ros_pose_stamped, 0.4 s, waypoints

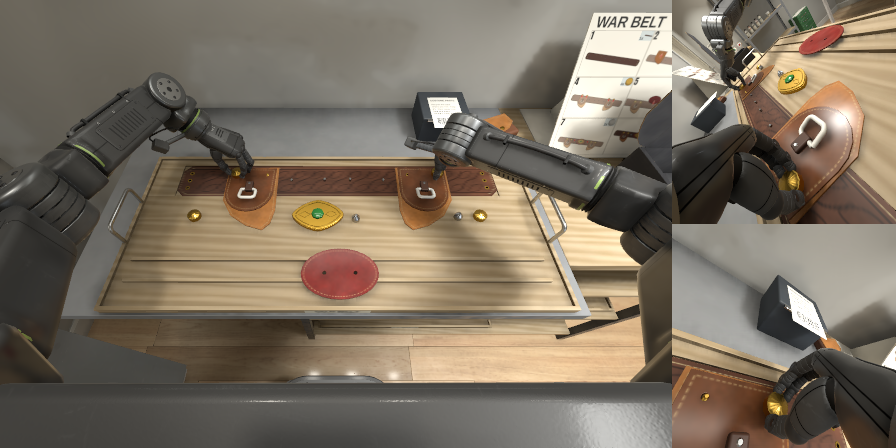R 591 -239 33, 1 0 -100, 88 -47 0, 20, tips 12 22 104, 20 55 105, 5 55 105, -9 36 47, -18 35 43. L 589 230 33, 0 0 -100, 9 100 0, 19, tips 13 -22 105, 20 -52 106, 6 -54 105, -9 -36 47, -18 -35 43. Base. Head 0 58. Camera 124 1 551, 53 0 -85, 0 -100 0
right_pose: {position: {x: 0.5913, y: -0.2389, z: 0.0335}, orientation: {x: -0.858, y: -0.514, z: -0.003, w: 0.000}}
right_gripper: {position: 0.0201}
right_thumb: {thumb_x: 0.0122, thumb_y: 0.0222, thumb_z: 0.1045}
right_index: {index_x: 0.0196, index_y: 0.0549, index_z: 0.1051}
right_middle: {middle_x: 0.0055, middle_y: 0.0549, middle_z: 0.1048}
right_ring: {ring_x: -0.0086, ring_y: 0.0360, ring_z: 0.0471}
right_little: {little_x: -0.0183, little_y: 0.0351, little_z: 0.0427}
left_pose: {position: {x: 0.5895, y: 0.2304, z: 0.0332}, orientation: {x: 0.044, y: 0.999, z: 0.002, w: 0.000}}
left_gripper: {position: 0.0192}
left_thumb: {thumb_x: 0.0132, thumb_y: -0.0216, thumb_z: 0.1049}
left_index: {index_x: 0.0202, index_y: -0.0523, index_z: 0.1056}
left_middle: {middle_x: 0.0055, middle_y: -0.0543, middle_z: 0.1048}
left_ring: {ring_x: -0.0087, ring_y: -0.0361, ring_z: 0.0473}
left_little: {little_x: -0.0183, little_y: -0.0350, little_z: 0.0431}
base: {forward: 0.0000, left: 0.0000, turn_left: 0.000}
head: {pan: -0.002, tilt: 1.011}

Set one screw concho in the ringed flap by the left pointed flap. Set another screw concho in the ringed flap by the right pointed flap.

right_pose: {position: {x: 0.5912, y: -0.2388, z: 0.0348}, orientation: {x: -0.795, y: -0.607, z: 0.010, w: 0.009}}
right_gripper: {position: 0.0235}
right_thumb: {thumb_x: 0.0121, thumb_y: 0.0199, thumb_z: 0.1045}
right_index: {index_x: 0.0197, index_y: 0.0572, index_z: 0.1050}
right_middle: {middle_x: 0.0055, middle_y: 0.0561, middle_z: 0.1047}
right_ring: {ring_x: -0.0089, ring_y: 0.0354, ring_z: 0.0468}
right_little: {little_x: -0.0180, little_y: 0.0351, little_z: 0.0426}
left_pose: {position: {x: 0.5907, y: 0.2308, z: 0.0343}, orientation: {x: -0.068, y: 0.997, z: -0.001, w: 0.024}}
left_gripper: {position: 0.0223}
left_thumb: {thumb_x: 0.0131, thumb_y: -0.0203, thumb_z: 0.1049}
left_index: {index_x: 0.0203, index_y: -0.0535, index_z: 0.1055}
left_middle: {middle_x: 0.0056, middle_y: -0.0555, middle_z: 0.1048}
left_ring: {ring_x: -0.0090, ring_y: -0.0355, ring_z: 0.0470}
left_little: {little_x: -0.0179, little_y: -0.0350, little_z: 0.0430}
